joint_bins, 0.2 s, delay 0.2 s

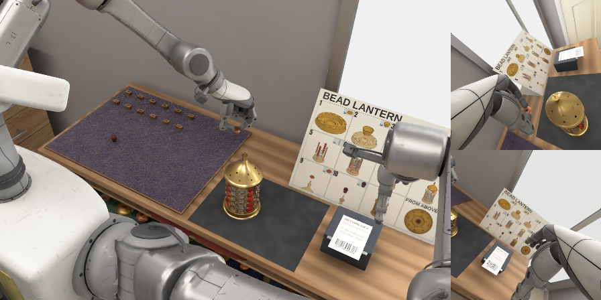R joints 62 121 -61 109 -71 51 -172, 474 -500 322, -1 0 -100, 100 0 -1, 104, tips 9 -10 133, 25 112 135, 6 113 135, -11 113 131. L joints 131 28 -139 97 -10 6 156, 609 -102 226, 1 1 -100, -66 75 0, 4, tips 17 -36 122, 19 -64 124, 7 -49 68, -11 -46 60. Torso joints 679. Base. Camera -176 -509 939, 65 37 -67, 50 -86 2

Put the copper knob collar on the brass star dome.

128 128 128 128 128 128 128 255 128 128 128 128 128 128 128 128 128 128 128 128 129 123 131 129 129 128 127 0 128 128 128 128 128 128 128 128 128 128 128 128 128 128 128 128
